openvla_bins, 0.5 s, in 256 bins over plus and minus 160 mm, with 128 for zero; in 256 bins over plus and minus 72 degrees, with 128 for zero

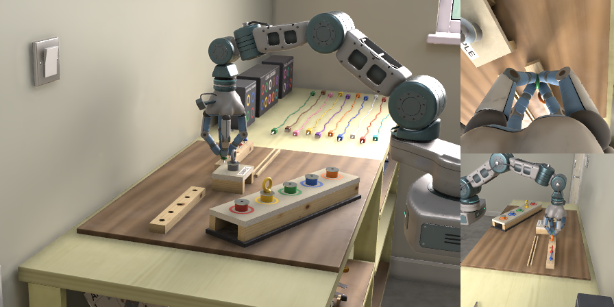R -17 -12 1978, -2 97 25, -11 -25 96, 9, tips 0 -14 157, 16 0 157, 0 15 157, -15 0 157. Base. Camera 614, 3 -96 -28

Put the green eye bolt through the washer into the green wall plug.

132 97 113 128 122 126 0 128 128 128 128 128 128 128 128 128 128 128 128 128 128 128
